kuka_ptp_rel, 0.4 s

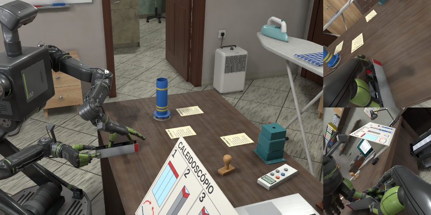R joints 21 46 -76 126 122 81 2, 430 -141 24, 85 53 -5, 53 -85 0, 18, tips 14 24 124, 15 70 125, 6 45 63, -10 43 56, -22 42 51. L joints 78 -10 -88 69 43 -106 113, 512 -88 14, 2 1 -100, -79 -61 -2, 96, tips 14 1 124, 21 -93 125, 5 -153 102, -18 -145 98, -39 -123 85. Torso joints 286. Base. Camera 990 -1218 796, -23 87 -44, 97 26 0

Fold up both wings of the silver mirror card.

R: PTP_REL {A1 -4.26, A2 4.91, A3 -1.20, A4 4.02, A5 -4.33, A6 1.44, A7 2.47}
R: GRIP(66.3)
R: SET_thumb({thumb_x 1.6, thumb_y -30.6, thumb_z -0.9})
R: SET_index({index_x 0.1, index_y 30.2, index_z -0.9})
R: SET_middle({middle_x 0.0, middle_y -2.0, middle_z 9.9})
R: SET_ring({ring_x 0.3, ring_y -1.7, ring_z 7.3})
R: SET_little({little_x 0.3, little_y -2.5, little_z 5.2})
L: PTP_REL {A1 0.08, A2 0.03, A3 0.08, A4 0.07, A5 0.04, A6 -0.09, A7 -0.03}
L: GRIP(95.8)
